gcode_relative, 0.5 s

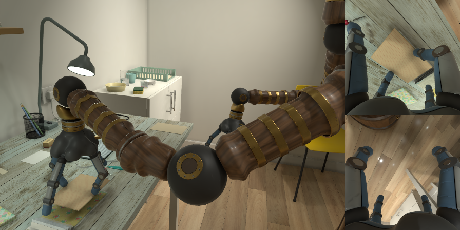R 434 -395 675, 10 17 -98, 97 -22 6, 195, tips 0 -110 179, 109 0 179, 0 109 179, -109 0 179. L 808 238 808, -1 0 -100, -100 4 1, 86, tips 0 52 178, 133 0 169, 0 -53 178, -129 0 170. Camera 356 839 1275, 26 -91 -32, -96 -29 3

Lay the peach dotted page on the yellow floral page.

T2 G91 G1 X2.3 Y13.3 Z-14.1 A0.0 B0.0 C0.0 S70.8
